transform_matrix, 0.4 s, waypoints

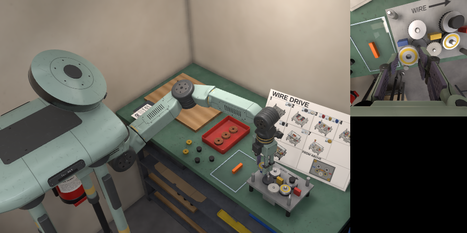R 648 -380 141, -1 0 -100, -14 -99 0, 42. Camera -168 -1031 1335, 42 62 -66, 77 -63 -10
matrix: 0.990 -0.141 -0.007 0.648 -0.141 -0.990 0.004 -0.380 -0.007 -0.003 -1.000 0.141; gripper: 0.042

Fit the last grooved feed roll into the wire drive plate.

matrix: 0.990 -0.141 0.001 0.646 -0.141 -0.990 -0.002 -0.409 0.001 0.002 -1.000 0.125; gripper: 0.033
